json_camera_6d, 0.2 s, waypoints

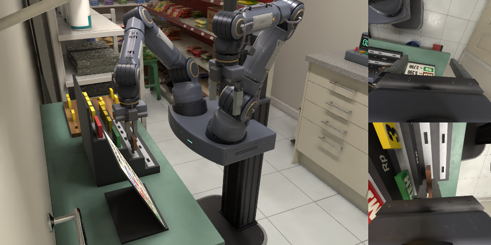R -185 46 1196, 0 89 45, 92 -17 35, 11. L 116 -56 990, 0 89 45, 49 39 -78, 110. Base. Camera 724, 0 -89 -45
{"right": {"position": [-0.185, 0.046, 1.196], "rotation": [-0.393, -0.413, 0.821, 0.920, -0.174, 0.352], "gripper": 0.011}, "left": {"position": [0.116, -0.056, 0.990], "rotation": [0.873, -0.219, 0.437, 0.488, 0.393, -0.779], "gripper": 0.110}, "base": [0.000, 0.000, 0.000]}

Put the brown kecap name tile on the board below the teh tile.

{"right": {"position": [-0.185, 0.052, 1.199], "rotation": [-0.393, -0.413, 0.822, 0.919, -0.174, 0.353], "gripper": 0.000}, "left": {"position": [0.116, -0.056, 0.990], "rotation": [0.873, -0.219, 0.437, 0.488, 0.392, -0.780], "gripper": 0.110}, "base": [0.000, 0.000, 0.000]}
